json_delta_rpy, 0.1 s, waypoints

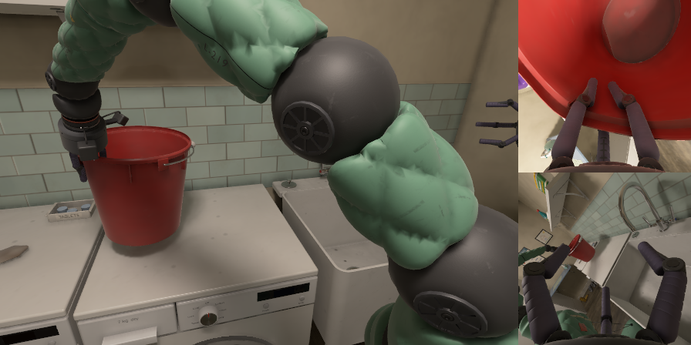R 494 -409 1217, 67 74 -7, 71 -66 -23, 102. L 573 632 1129, 41 16 -90, -17 -96 -24, 27. Camera -118 415 1393, 89 -24 -39, -26 -97 2

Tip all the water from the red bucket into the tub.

{"right": {"position": {"x": -0.7, "y": -0.8, "z": 0.0}, "rotation": {"roll": 0.1, "pitch": 0.0, "yaw": 0.0}}, "left": {"position": {"x": 4.5, "y": -68.3, "z": 5.2}, "rotation": {"roll": -1.1, "pitch": -1.0, "yaw": 0.0}, "grip": 0.00}}
